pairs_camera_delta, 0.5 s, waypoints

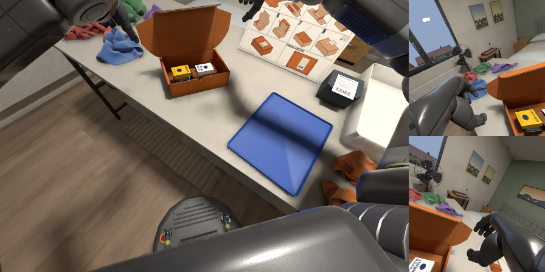R 122 -385 443, -34 6 94, -8 -100 3, 41, tips 15 19 124, 21 75 126, 4 75 125, -13 76 122, -27 77 110. L -195 -279 385, 7 5 100, 51 85 -8, 26, tips 15 -18 124, 15 -75 125, 6 -43 74, -10 -40 66, -22 -39 59. Base. Camera 1246, 4 -47 -88

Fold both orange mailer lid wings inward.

R: position x=+34 y=+2 z=+14 rotation rx=-8.0 ry=-2.3 rz=+1.1 grip=+1 thumb thumb_x=+0 thumb_y=+0 thumb_z=+0 index index_x=+0 index_y=+0 index_z=+0 middle middle_x=+0 middle_y=+1 middle_z=+0 ring ring_x=+0 ring_y=+0 ring_z=+0 little little_x=-1 little_y=+0 little_z=+0 | L: position x=+0 y=+0 z=+0 grip=-1 thumb thumb_x=+0 thumb_y=+1 thumb_z=+0 index index_x=+0 index_y=+0 index_z=+0 middle middle_x=+0 middle_y=-1 middle_z=+0 ring ring_x=+0 ring_y=+0 ring_z=-1 little little_x=+0 little_y=+0 little_z=+0 | base forward=+0 left=+0 turn_left=+0.0
